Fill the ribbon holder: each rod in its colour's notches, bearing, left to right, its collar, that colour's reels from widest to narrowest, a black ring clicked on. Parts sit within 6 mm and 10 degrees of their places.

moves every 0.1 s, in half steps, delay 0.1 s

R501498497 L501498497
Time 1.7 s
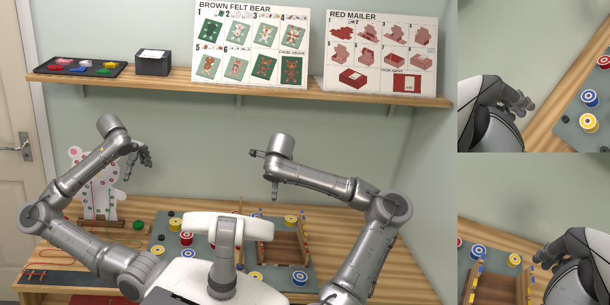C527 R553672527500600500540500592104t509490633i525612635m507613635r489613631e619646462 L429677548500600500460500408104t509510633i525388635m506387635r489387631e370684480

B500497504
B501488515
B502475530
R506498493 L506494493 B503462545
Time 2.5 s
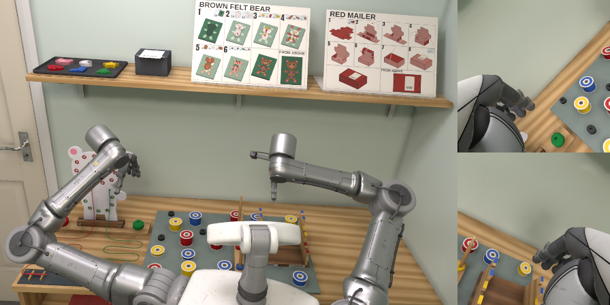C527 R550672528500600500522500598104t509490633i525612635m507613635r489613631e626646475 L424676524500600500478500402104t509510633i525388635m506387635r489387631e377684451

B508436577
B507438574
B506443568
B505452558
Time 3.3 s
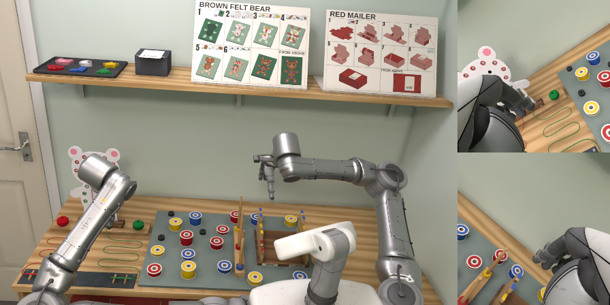C527 R543672529500600500488500599104t509490633i525612635m507613635r489613631e632646506 L426677484500600500512500401104t509510633i525388635m506387635r489387631e408684396

hold
hold
hold
hold
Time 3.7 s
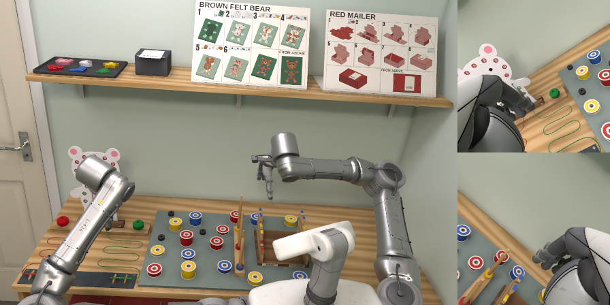C527 R542672529500600500488500599104t509490633i525612635m507613635r489613631e632646506 L425677484500600500512500401104t509510633i525388635m506387635r489387631e409684395

hold
hold
hold
hold
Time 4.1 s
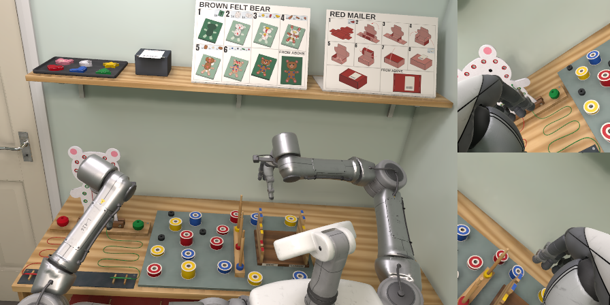C527 R543672529500600500488500599104t509490633i525612635m507613635r489613631e632646506 L425677484500600500512500401104t509510633i525388635m506387635r489387631e409684395

R504494499
R504488499e498492501 Le500498500
R503482497e498484501 Le499498498
R503476497e499478503 L503500497e499496496
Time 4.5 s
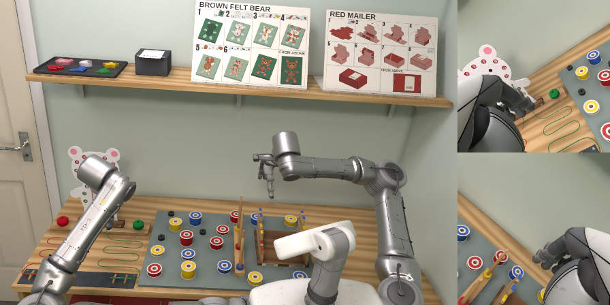C527 R543671529500600500488500599104t509490633i525612635m507613635r489613631e632646506 L425677484500600500512500401104t509510633i525388635m506387635r489387631e409684395

R503472497e497476503 Le499496496
R502466499e496470501 Le499494496
R502464499e496466501 Le500494496
R503458497e498460501 Le500492494
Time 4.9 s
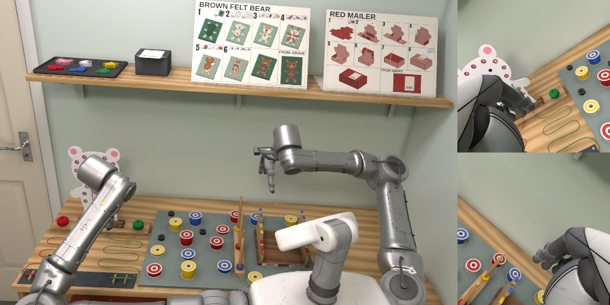C527 R543665529500600500488500599104t509490633i525612635m507613635r489613631e632640506 L426677484500600500512500401104t509510633i525388635m506387635r489387631e408683394

R503456497e498458501 Le502492493
R503454497e498458501 Le502492493
R504454499e496458501 Le502490493
R504454499e496458501 L502498499e503488492
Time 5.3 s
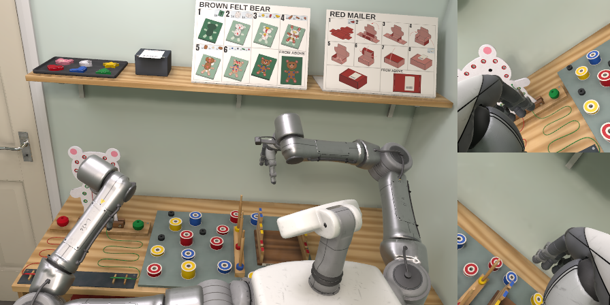C527 R543656529500600500488500599104t509490633i525612635m507613635r489613631e633631506 L426677484500600500512500401104t509510633i525388635m506387635r489387631e409682393

R504456499e496458501 Le503488492
R501456497e496458501 Le505488490
R501458497e496460501 Le505488490
R503462497e496466501 Le505488492
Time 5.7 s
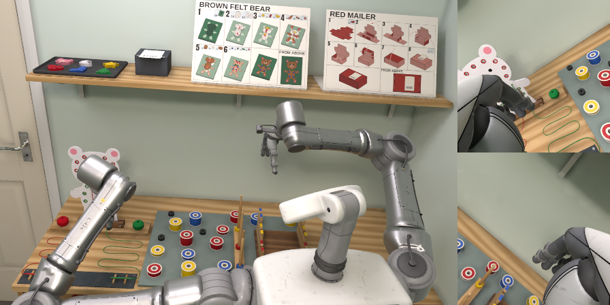C527 R543647529500600500488500599104t509490633i525612635m507613635r489613631e633622506 L425677484500600500512500401104t509510633i525388635m506387635r489387631e409680391

R503468497e498472501 Le504490494
R504474499e496476501 Le503492497
R504478499e496480501 L503496497e503492497
R504484499e496486501
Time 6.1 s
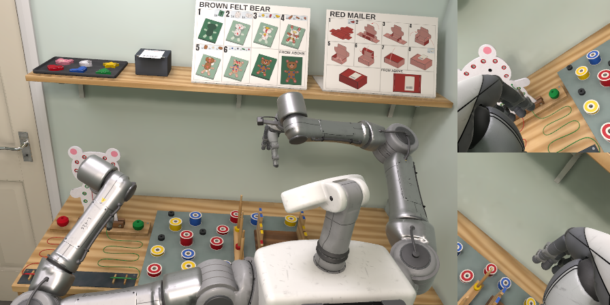C527 R543641529500600500488500599104t509490633i525612635m507613635r489613631e633616506 L425677484500600500512500401104t509510633i525388635m506387635r489387631e410678389

R503490497
hold
L502496499
hold
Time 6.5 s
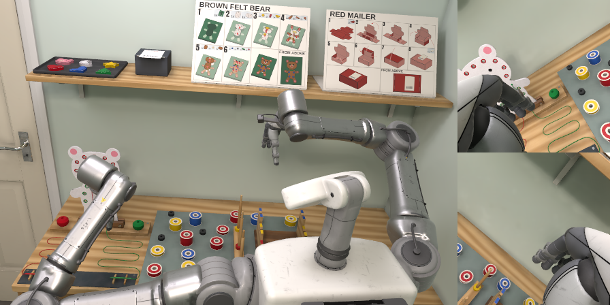C527 R543640529500600500488500599104t509490633i525612635m507613635r489613631e633614506 L425677484500600500512500401104t509510633i525388635m506387635r489387631e411677389

hold
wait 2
Lr500509501
Lr499540495
Li501500500r500566467
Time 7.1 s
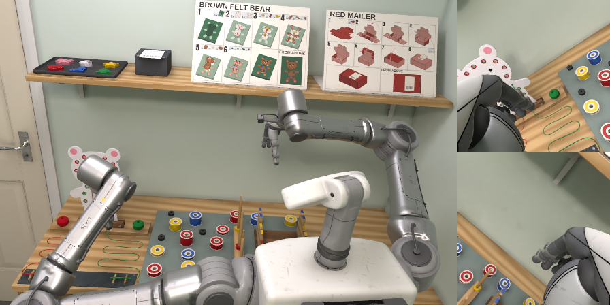C527 R543639529500600500488500599104t509490633i525612635m507613635r489613631e633614506 L425677484500600500512500401104t509510633i525388635m506387635r489394632e411677389

Lr500554446
Lr502524453
Lr501503474
hold
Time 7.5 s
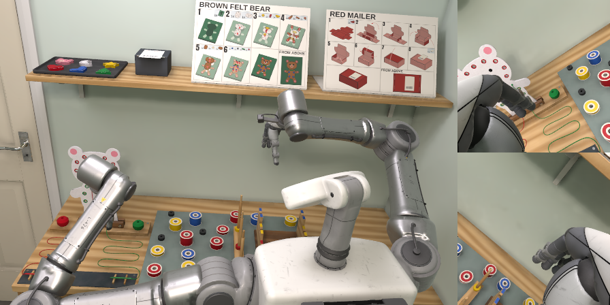C527 R543639529500600500488500599104t509490633i525612635m507613635r489613631e633614506 L425677484500600500512500401104t509510633i526388635m506387635r489457578e411677389

Lr500500496
R512486498e508486493 L509504507t501495501i500504501m500503500
R529468498e526462477 L520518525499504498500t501491501i500508501m500507500
R547446499e543442462 L533534547500506494500t502489500i500510500m500510500
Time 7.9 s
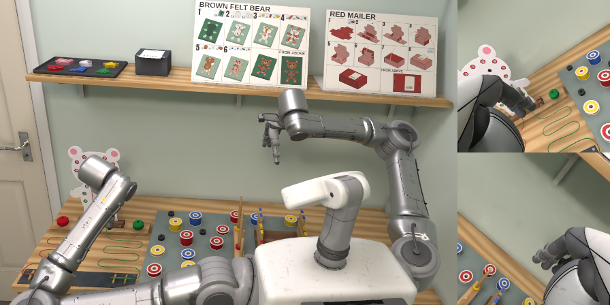C527 R544638529500600500488500599104t509490633i525612635m507613635r489613631e633613506 L426678485500600500512500401101t509507634i526391636m506389635r489457572e410677389

R559432499e550442458 L543548567500510489500t502490500i500510500m500511500
R561430498e546458463 L549558580500512487500t502491500i500509500m500510500
R553442499 L551562583501514485500t501495500i500510500m500510500e500512562
R534460500 L549562584500514483500t501495500i500503500m500505500e504530573
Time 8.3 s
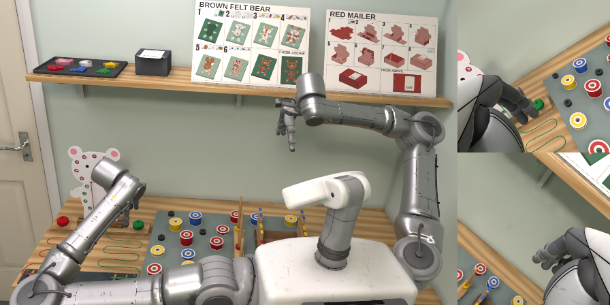C527 R555625529500600500488500599104t509490633i525612635m507613635r489613631e643602498 L435688499507600498504497400074t511494634i526404636m506403635r489457572e409675396

R516480498 L550562586501514480500t501496500i500503500m500505500
R506494498 L551564585501516480500t500495500r500500499
L551562583502516482500t501482499i499509500m500509499r500500497
L553562585502516482500t500499500i500501500m500501500r501500500
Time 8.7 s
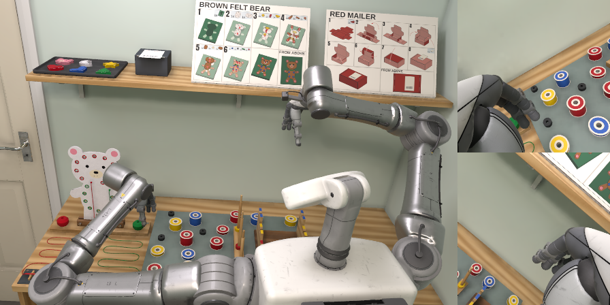C527 R557622529500600500488500599104t509490633i525612635m507613635r489613631e646600496 L445702516520598495493496400063t512488634i526409636m506409635r489457571e411682412

L553560585501516480500t499504500r500500501
L553562585499516481500
L551564585500516483500
L553564585501514485500
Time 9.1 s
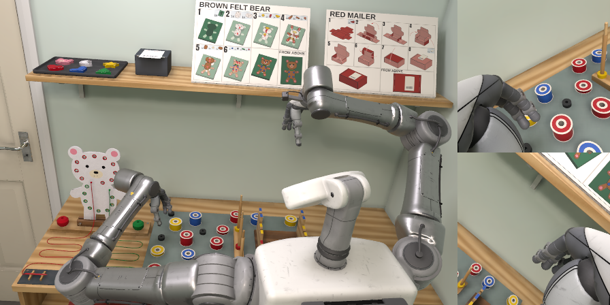C527 R558622529500600500488500599104t509490633i525612635m507613635r489613631e646600495 L456714534532594490481496402062t512488634i526409636m506410635r489457571e418692429

L554564582501512487500
L555570573501512487500
L555578556501512485500
L551576532501510487500
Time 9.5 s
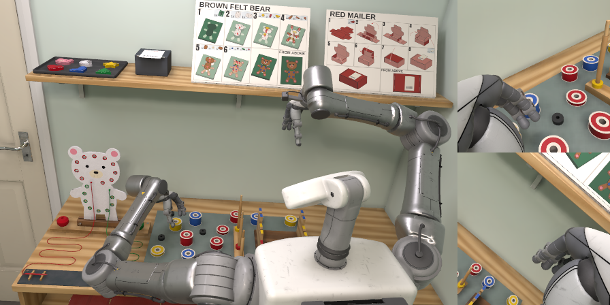C527 R558622529500600500488500599104t509490633i525612635m507613635r489613631e646600495 L467729550541590486471498404063t512488634i526409636m506410635r489457571e429701445

L540564509502506493500
L525542497
hold
L505502496
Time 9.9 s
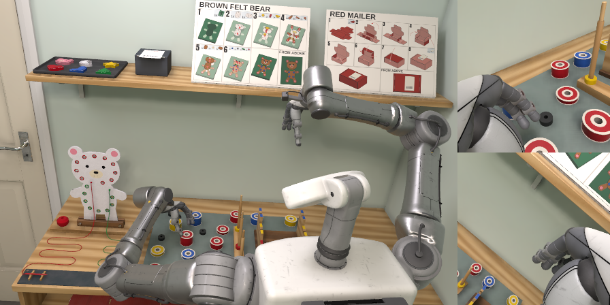C527 R558622529500600500488500599104t509490633i525612635m507613635r489613631e646600495 L473740552544588484467499405063t512488634i526409636m506410635r489457571e435708449

L504498499
hold
hold
hold
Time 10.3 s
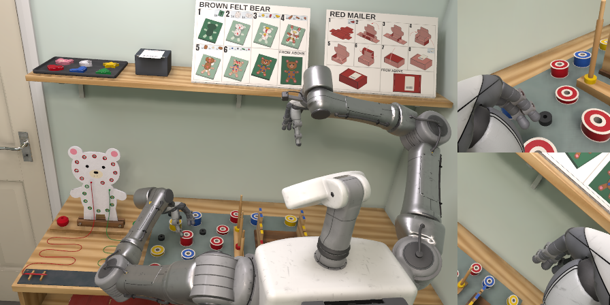C527 R558622529500600500488500599104t509490633i525612635m507613635r489613631e646600495 L474741552544588485468500405063t512488634i526409636m506410635r489457571e435708449

R505498496 L503494497
hold
R505498496 L503496497
R503498497
hold
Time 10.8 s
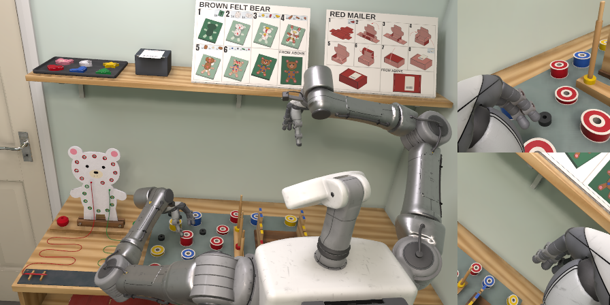C527 R558622529500600500488500599104t509490633i525612635m507613635r489613631e646600495 L474740552544588485468500405063t512488634i526409636m506410635r489457571e435708449

L502500499
L502512499
L503524501502502499500
L503534501
L502536499
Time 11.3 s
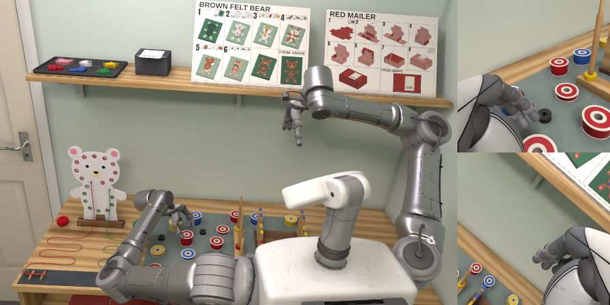C527 R558622529500600500488500599104t509490633i525612635m507613635r489613631e646600495 L474744552545588485467500406063t512488634i526409636m506410635r489457571e436709449

L501534497
L501526497t500498500i500501500m500502500
L501516497t501495500i500504500m500505500
L504506499t501491500i500507500m500508500
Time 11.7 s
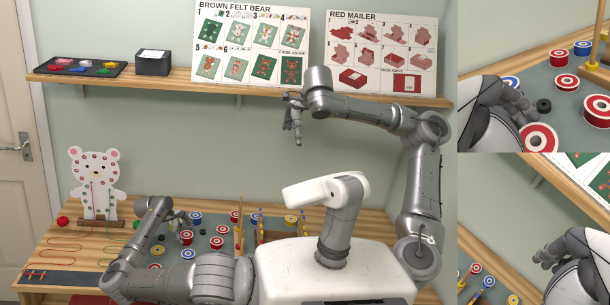C527 R558622529500600500488500599104t509490633i525612635m507613635r489613631e646600495 L474751552545588485467501406061t512488634i526410636m506411635r489457571e438712449

Lt501496500i500510500m500505500
L502498499t501496500i500505500m500505500
Lt500500499i500501500m500501500
L501498497t500494499i500501499m500502499r500500499
Lt501490499i499504499m500504499r500500497
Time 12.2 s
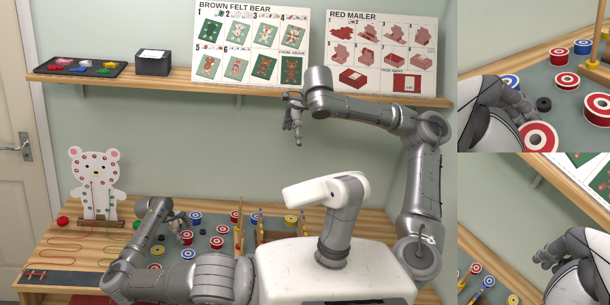C527 R558622529500600500488500599104t509490633i525612635m507613635r489613631e646600495 L474751552544588485467501406051t513484634i526417636m506416636r489457571e438712449

Lt501488499i499505499m500505499
L501484497t500489499r500500497
L501458497t501489499i500507499m500507499r500500497
L512430498t500489498r500500497
